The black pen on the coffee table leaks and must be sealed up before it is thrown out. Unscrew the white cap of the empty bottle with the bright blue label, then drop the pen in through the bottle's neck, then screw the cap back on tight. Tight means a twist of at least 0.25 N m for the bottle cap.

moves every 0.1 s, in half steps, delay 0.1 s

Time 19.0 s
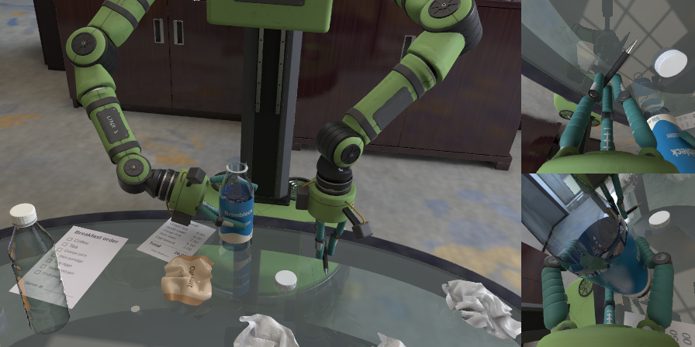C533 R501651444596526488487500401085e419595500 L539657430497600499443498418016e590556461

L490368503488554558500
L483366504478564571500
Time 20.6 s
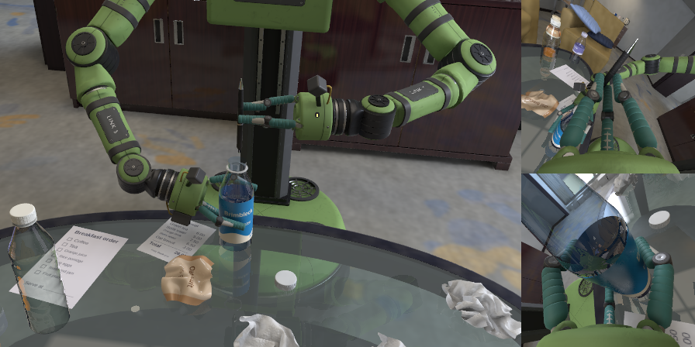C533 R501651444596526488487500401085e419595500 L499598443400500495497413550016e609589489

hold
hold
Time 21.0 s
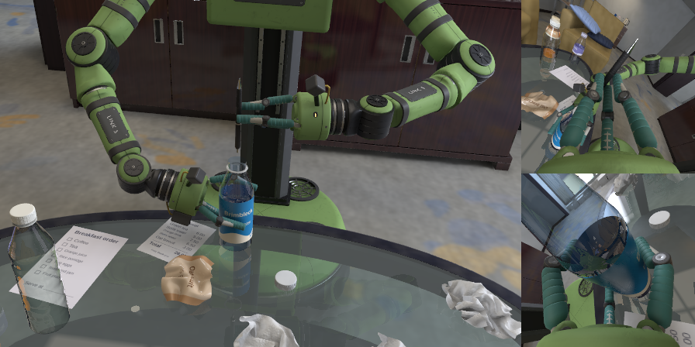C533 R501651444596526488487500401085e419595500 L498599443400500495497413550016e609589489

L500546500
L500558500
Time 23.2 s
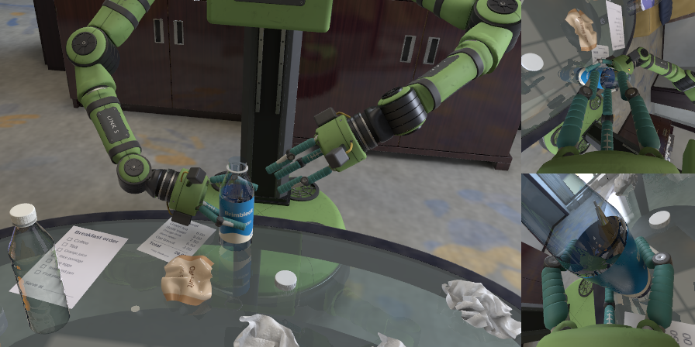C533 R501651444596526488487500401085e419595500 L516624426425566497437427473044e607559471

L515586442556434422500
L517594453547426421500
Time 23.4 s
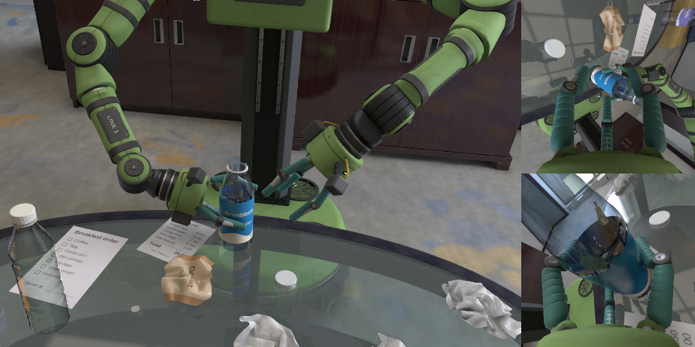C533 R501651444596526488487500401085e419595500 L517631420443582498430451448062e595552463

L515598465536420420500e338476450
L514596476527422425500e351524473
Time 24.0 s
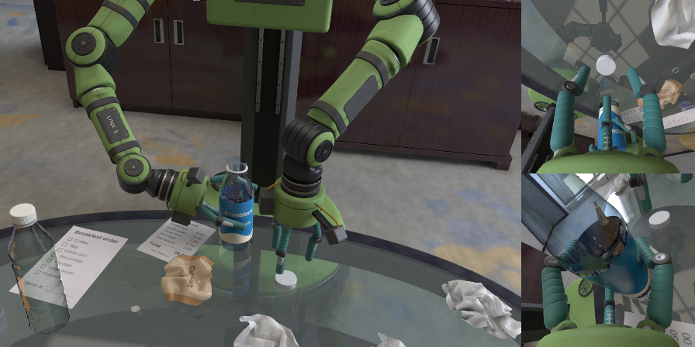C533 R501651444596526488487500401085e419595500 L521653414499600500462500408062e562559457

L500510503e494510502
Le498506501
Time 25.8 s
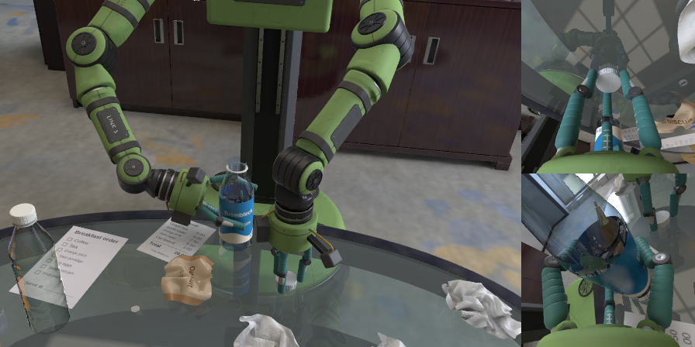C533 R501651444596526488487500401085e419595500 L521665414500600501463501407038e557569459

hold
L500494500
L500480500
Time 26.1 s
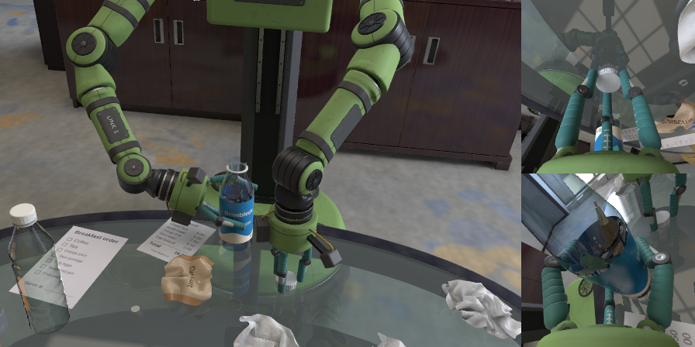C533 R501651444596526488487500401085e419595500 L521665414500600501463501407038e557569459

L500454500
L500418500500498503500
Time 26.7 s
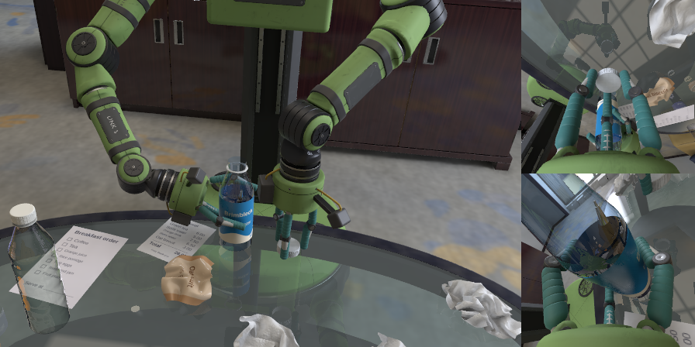C533 R501651444596526488487500401085e419595500 L520638415496600500464498407040e569549456

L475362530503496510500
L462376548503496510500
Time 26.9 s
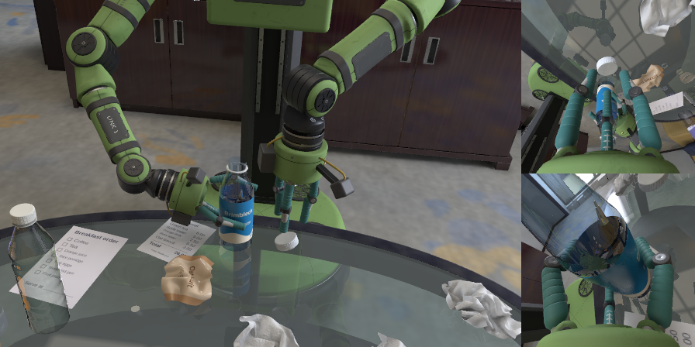C533 R501651444596526488487500401085e419595500 L518625417493600500466497406037e573540456

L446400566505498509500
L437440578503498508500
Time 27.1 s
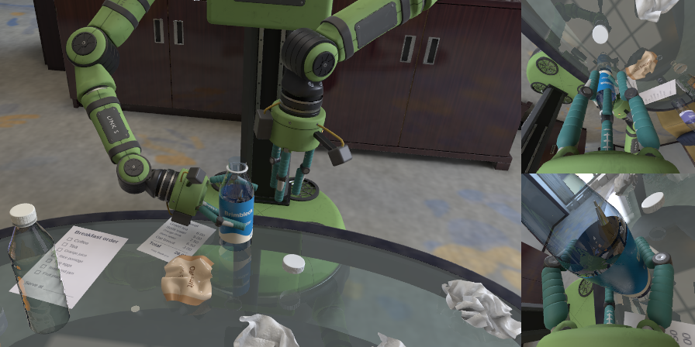C533 R501651444596526488488500401085e419595500 L514615423490599501467497406031e575534457

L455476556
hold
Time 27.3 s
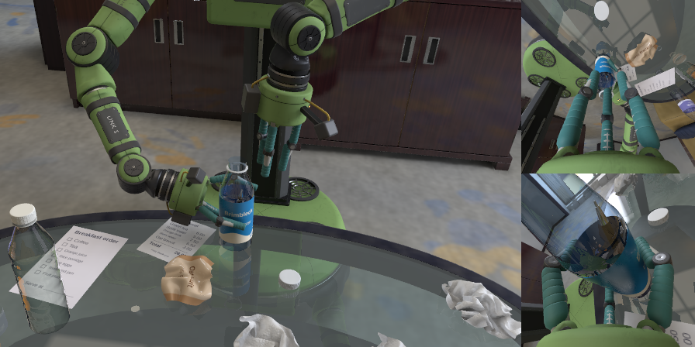C533 R501651445596526488488500401085e419595500 L508612429488599501467497406031e574531458

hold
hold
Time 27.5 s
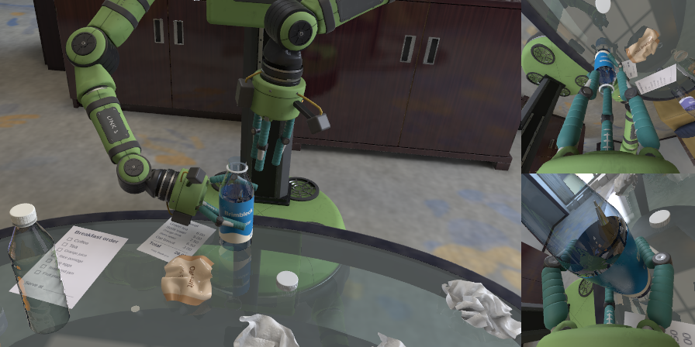C533 R501651444596526488487500401085e419595500 L508612430488599501467497406031e574531458

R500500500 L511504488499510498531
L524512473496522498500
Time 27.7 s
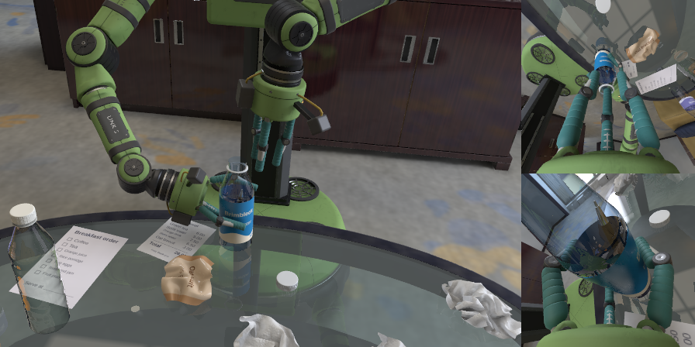C533 R501651444596526488487500401085e419595500 L508612429488599501465497406031e574531458

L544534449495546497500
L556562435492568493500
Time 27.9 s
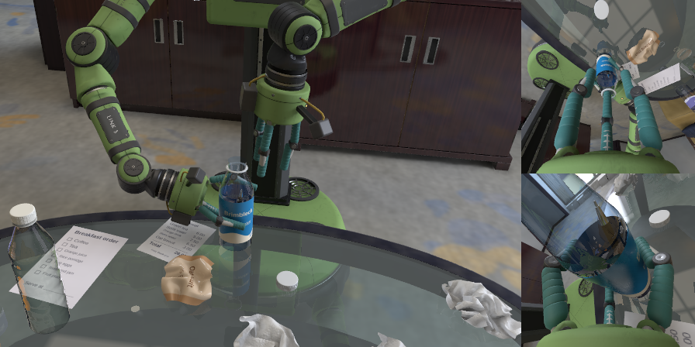C533 R501651445596526488487500401085e419595500 L512614425489599501454496411062e575533458

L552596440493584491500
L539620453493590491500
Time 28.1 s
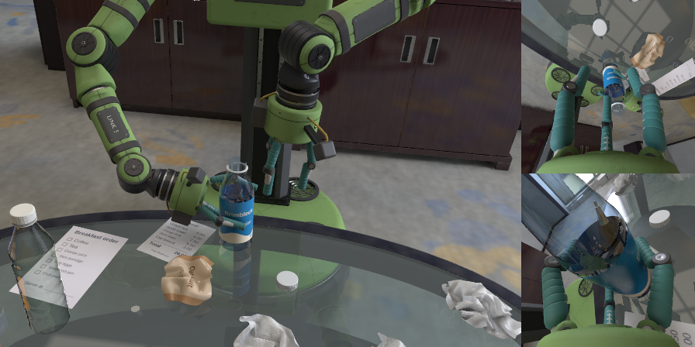C533 R501651445596526488487500401085e419595500 L517622419492600501433496426062e575540457

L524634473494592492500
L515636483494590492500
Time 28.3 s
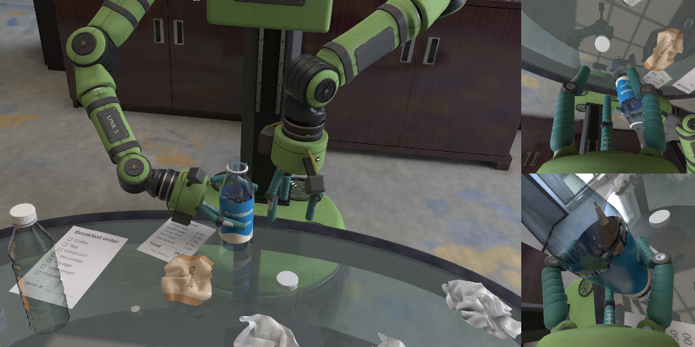C533 R501651445596526488487500401085e419595500 L520634416495600501414497449062e572549456

L507620492494580492500
L502596496495564494500
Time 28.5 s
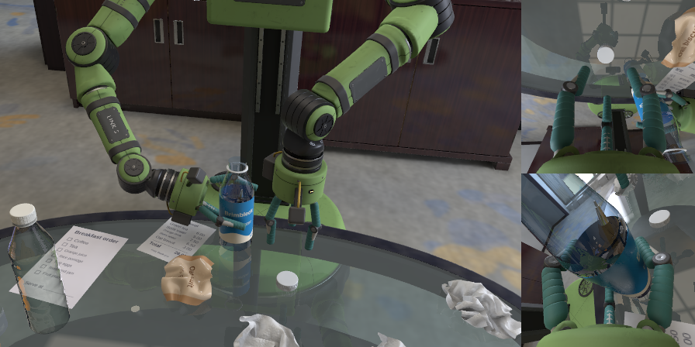C533 R501651444596526488487500401085e419595500 L521647415498600501403498474062e568557456

L500560500498538497500
L498530501499518498500
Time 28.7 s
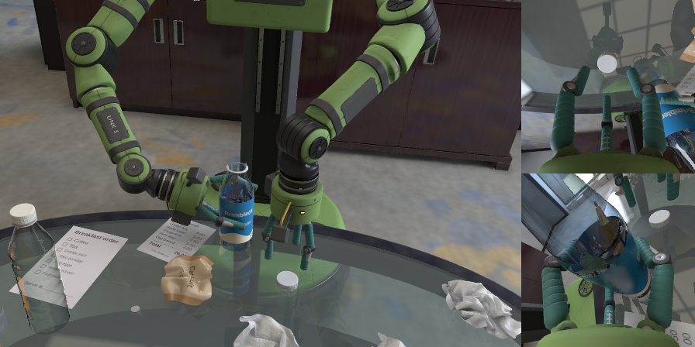C533 R501651444596526488487500401085e419595500 L521653415500600501401500490062e565562457

L498510501
hold
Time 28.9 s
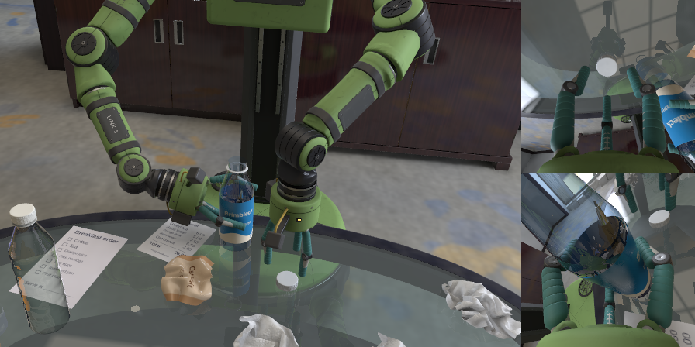C533 R501651444596526488487500401085e419595500 L521655415500600500400500492062e564563457

hold
hold
L500512497
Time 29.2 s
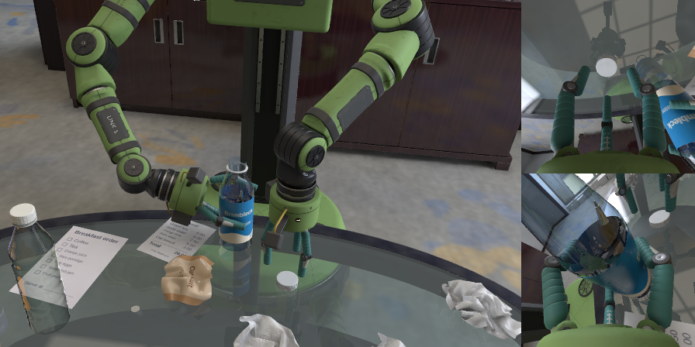C533 R501651444596526488487500401085e419595500 L521655415500600500400500492062e564563457

L501526494
L499542496
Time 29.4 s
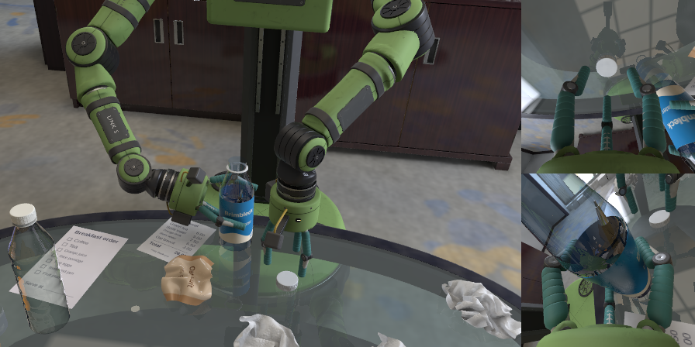C533 R501651445596526488487500401085e419595500 L521656415500600500400500492062e563564458

L499548496
L500542497
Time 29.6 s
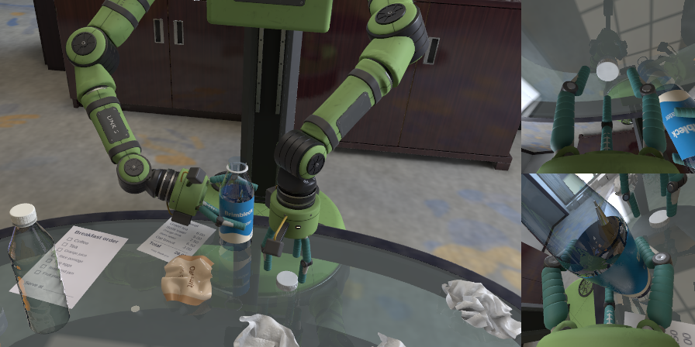C533 R501651445596526488487500401085e419595500 L521660414500600500400500492062e561568459

L500530497
L500514497
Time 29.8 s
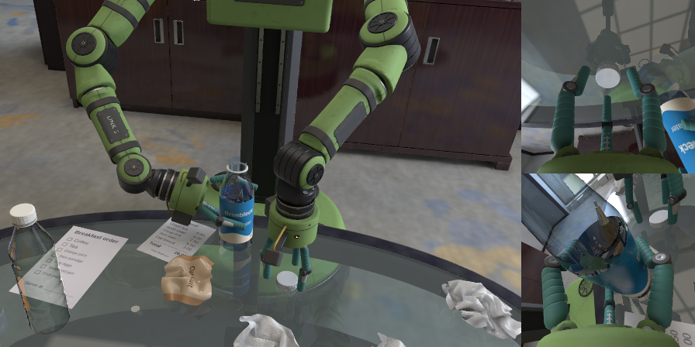C533 R501651444596526488487500401085e419595500 L521664414500600500400500492062e559571460

L500506500500500500469
hold
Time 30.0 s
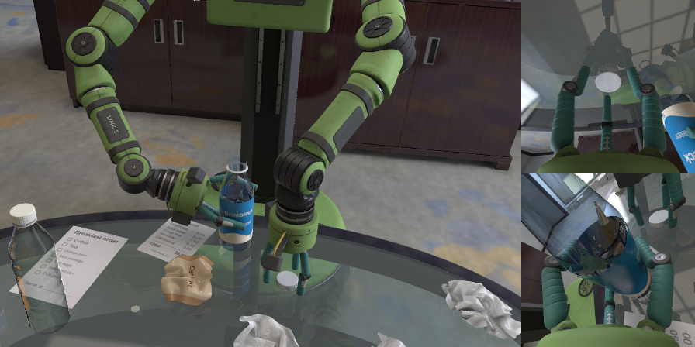C533 R501651444596526488487500401085e419595500 L521665414500600500400500492062e559571460

hold
hold
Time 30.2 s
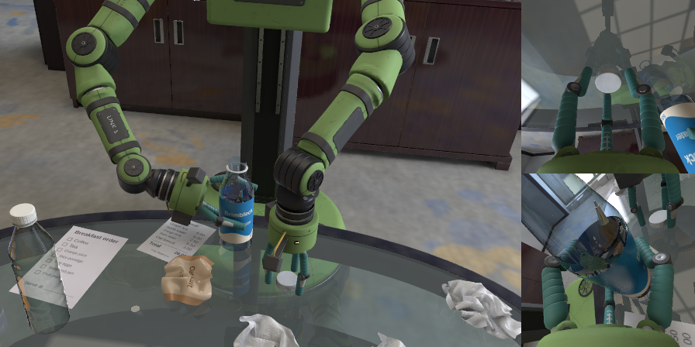C533 R501651444596526488487500401085e419595500 L521665414500600500400500492038e559571460

hold
hold
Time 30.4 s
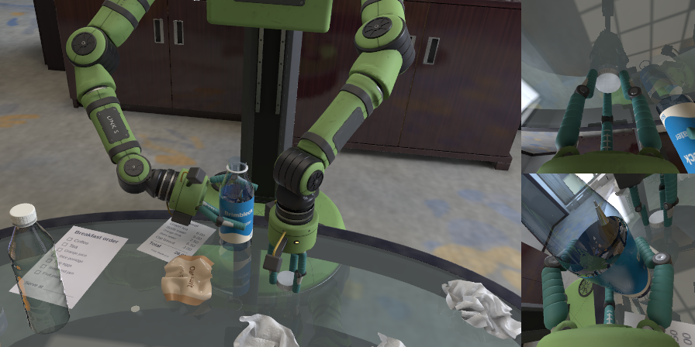C533 R501651445596526488487500401085e419595500 L521665414500600500400500492038e559571460

L500496500
L500482500
L500460497500498500500
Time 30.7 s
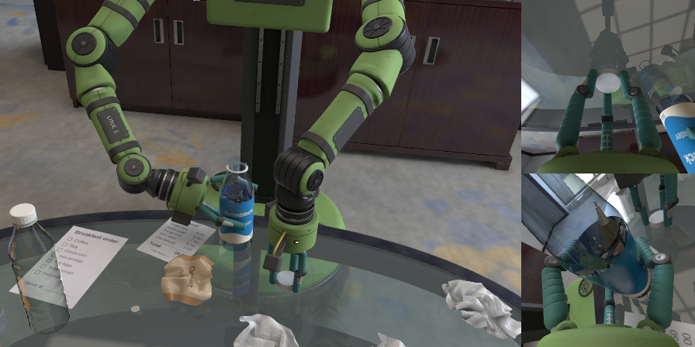C533 R501651444596526488487500401085e419595500 L521664414500600500400500492038e559570460

L499424498500486503500
L500392500501474504500
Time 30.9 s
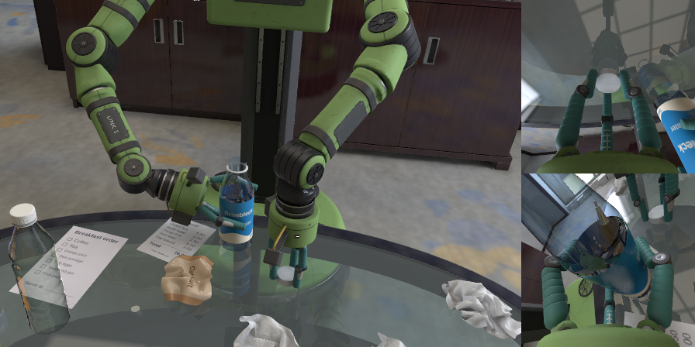C533 R501651444596526488487500401085e419595500 L521658414500600500401500489038e562566458

L497368505502458506500e553404483
L493360508503446508500e545398489
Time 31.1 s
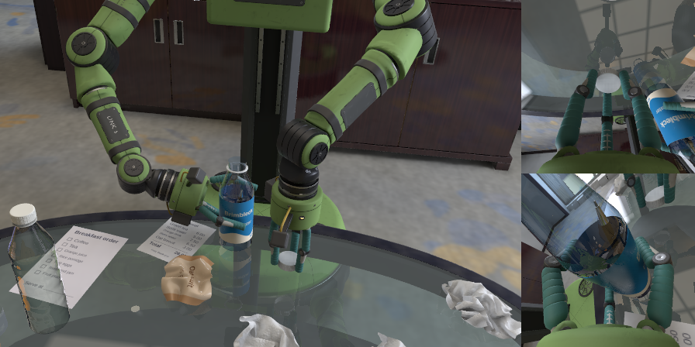C533 R501651444596526488487500401085e419595500 L521646414498600500403498477038e568557456

Re502498499 L487358516506438508500e542404498
L480362526507436509500e535410503
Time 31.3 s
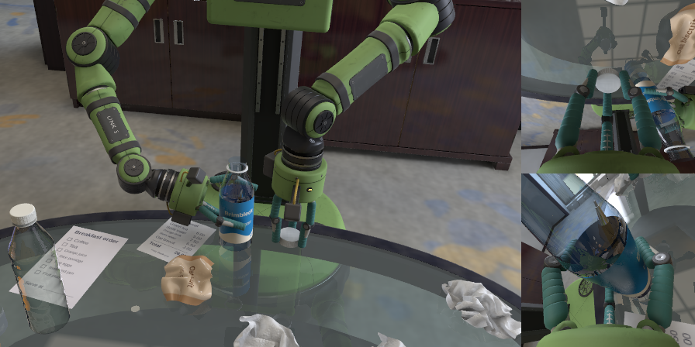C533 R501651444596526488487500401085e419595500 L520633415495600500409495459038e572547456

L464374544507436509500e526418507
L449392564509438508500
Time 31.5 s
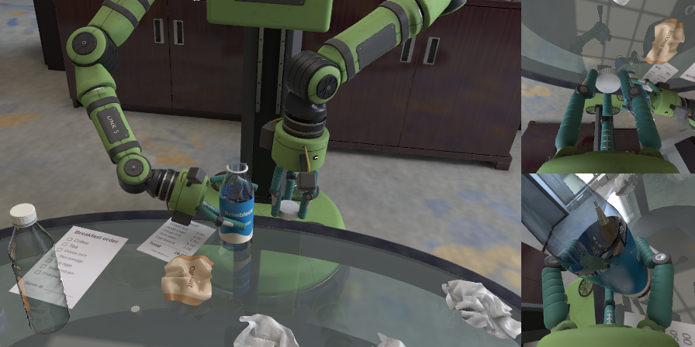C533 R501651445596526488487500401085e419595500 L517621418491600500420493441038e575539457

L431430583509438508500
L424468594511438507500
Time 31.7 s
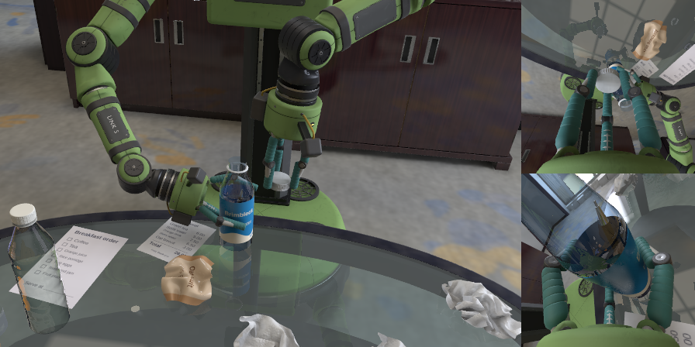C533 R501651445596526488488500401085e419595500 L511613426489599501433493426038e575533458

L429496590511440507500
L440506576511444507500
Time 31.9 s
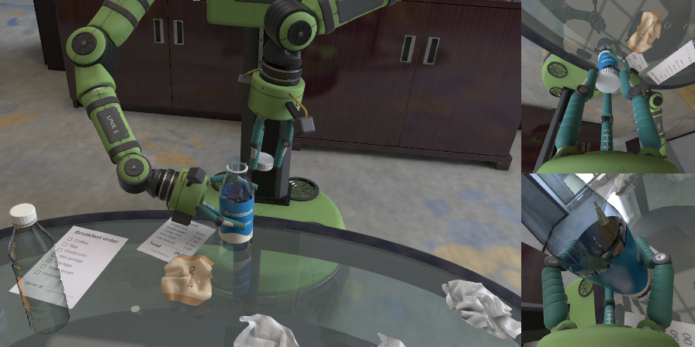C533 R501651445596526488488500401085e419595500 L504612435486599502449495414038e573531458

L460512550508458507500
L477518529507474505500
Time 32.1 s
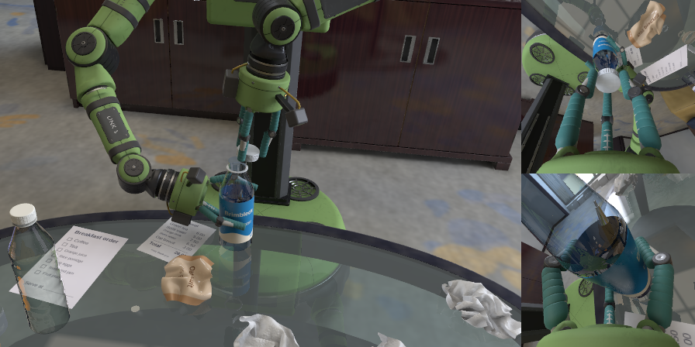C533 R501651445596526488487500401085e419595500 L500613440484599502464496407038e571530458

L489514512502488503500
L495508504
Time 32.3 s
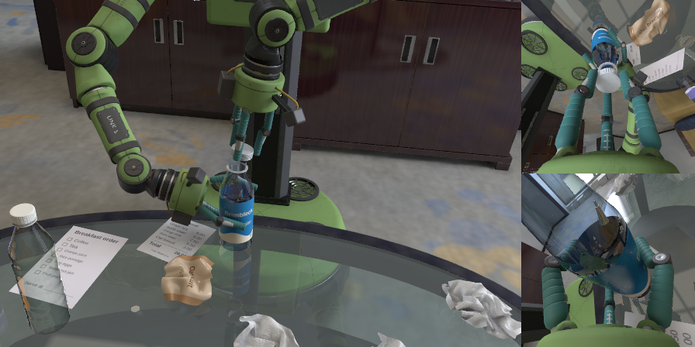C533 R501651445596526488487500401085e419595500 L498614442483598502468497405038e570531457

hold
hold
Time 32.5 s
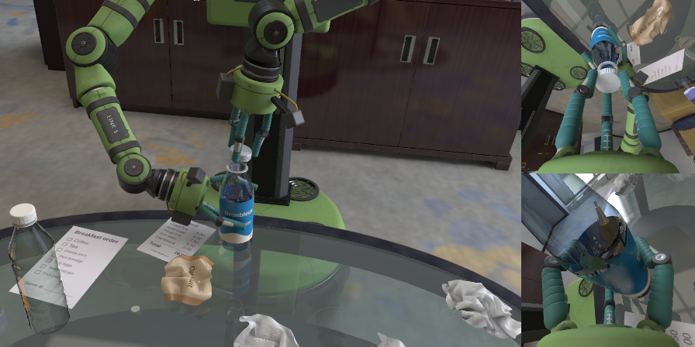C533 R501651444596526488487500401085e419595500 L498615442483598502469497405038e570531457

hold
L500508500
L500514500
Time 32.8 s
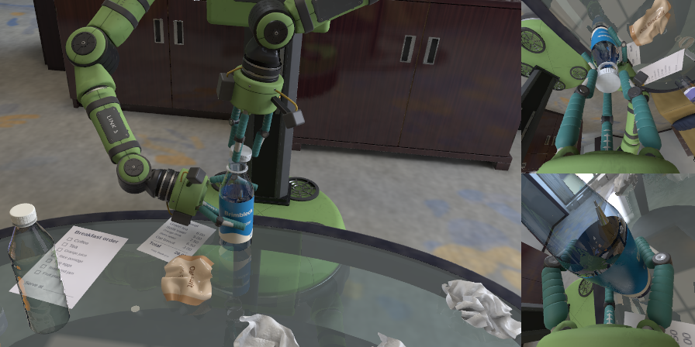C533 R501651445596526488487500401085e419595500 L498615442483598502469496405038e570531457

L500514500
L497508500
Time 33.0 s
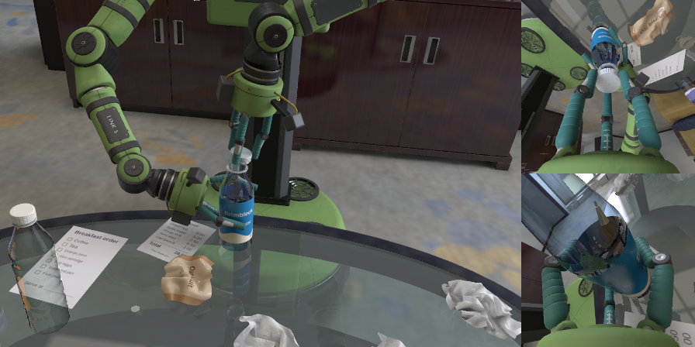C533 R501651444596526488487500401085e419595500 L498616442483598502469497405038e570532457

L493504501
L488502502
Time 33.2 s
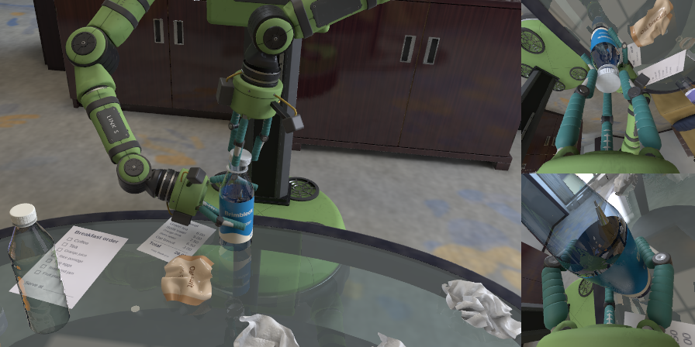C533 R501651444596526488487500401085e419595500 L498617442483598502469497405038e569532457

L488502502499500493500
L491504502498500484500
